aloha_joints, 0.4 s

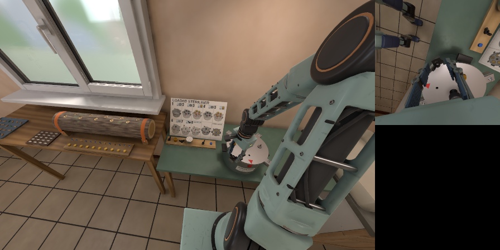R joints 26 23 16 128 -13 31 -122, 395 -76 186, 0 0 -100, 85 53 0, 51. Torso joints 439. Base. Camera 1 143 797, 70 7 -71, 11 -99 0
[0.447, 0.406, 0.275, 2.229, -0.220, 0.533, -2.132, 0.37, 0.439, 0.000, 0.000, 0.000]

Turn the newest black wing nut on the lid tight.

[0.575, 0.424, 0.415, 2.227, -0.318, 0.548, -2.574, 0.26, 0.439, 0.000, 0.000, 0.000]
